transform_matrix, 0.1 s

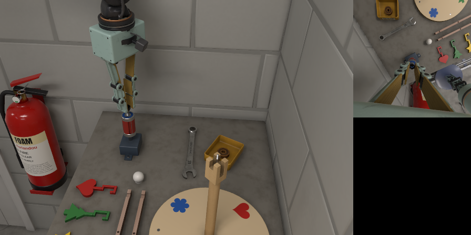R 690 399 186, 0 0 -100, -55 -83 0, 18. Base. Camera 925 -375 756, -9 78 -62, 99 11 0
matrix: 0.833 -0.553 0.000 0.690 -0.553 -0.833 -0.002 0.399 0.001 0.001 -1.000 0.186; gripper: 0.018
base: 0.000 0.000 0.000

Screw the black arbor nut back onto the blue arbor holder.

matrix: 0.833 -0.553 0.000 0.690 -0.553 -0.833 -0.002 0.400 0.001 0.002 -1.000 0.182; gripper: 0.010
